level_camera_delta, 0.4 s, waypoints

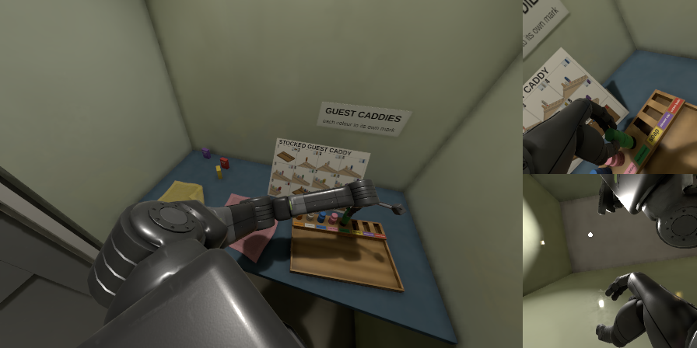R 363 246 -108, 68 -55 48, -54 -82 -17, 50, tips 15 14 124, 24 79 125, 6 80 125, -10 40 66, -22 39 59. L 346 567 403, 0 100 -1, -50 -1 -87, 16, tips 15 -31 124, 23 -61 125, 6 -62 125, -10 -43 56, -22 -42 51. Base. Head 48 43. Camera 688, 0 68 74, 100 0 0

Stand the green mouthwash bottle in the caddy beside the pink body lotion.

R500500500500500500500t500500500i500500499r500500500l500500500 L500504499500500500485t500490497i499505498m500505498r500500500l500500500 B500500500
